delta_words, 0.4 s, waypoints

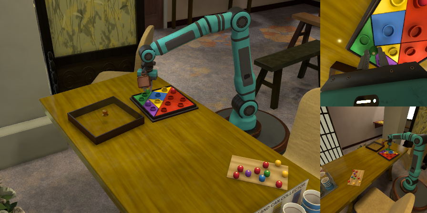R -76 958 1806, 0 100 0, 99 0 -17, 25. Base. Camera 1041, 0 51 86, 100 0 0

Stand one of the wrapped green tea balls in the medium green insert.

R left 22 down 9 away 31 tipaway 0 close 2 B500500500
